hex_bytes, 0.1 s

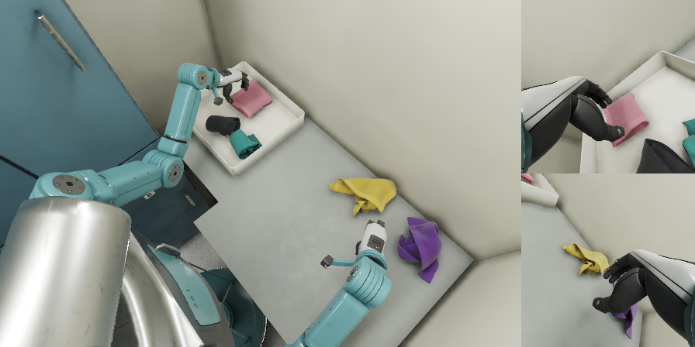R 225 809 178, 8 99 15, 52 -17 84, 44, tips 15 17 124, 21 76 125, 4 77 126. L -136 807 698, 9 99 10, -68 13 -72, 52, tips 15 -13 124, 21 -80 125, 4 -81 125. Base. Camera 1744, -6 90 43, 100 7 0

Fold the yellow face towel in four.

81080583B8118338A989980080080080080080080080080080080080080080080073B800800800800800800800800800800800800
